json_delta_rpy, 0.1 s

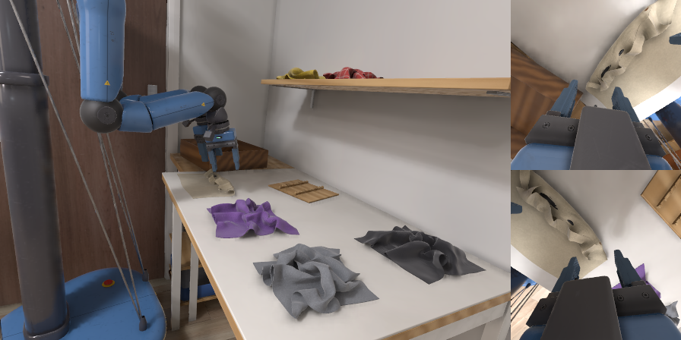R 417 -192 89, 24 0 -97, 77 -60 20, 66. L 441 -34 90, 23 -6 -97, -91 -36 -20, 66. Base. Camera -46 -1047 336, 55 80 -25, 83 -54 8

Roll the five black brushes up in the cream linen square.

{"right": {"position": {"x": 1.5, "y": 1.1, "z": -1.9}, "rotation": {"roll": -0.5, "pitch": 1.3, "yaw": 3.1}}, "left": {"position": {"x": 1.3, "y": -0.7, "z": -1.8}, "rotation": {"roll": 0.8, "pitch": 1.2, "yaw": -3.1}, "grip": 0.71}}
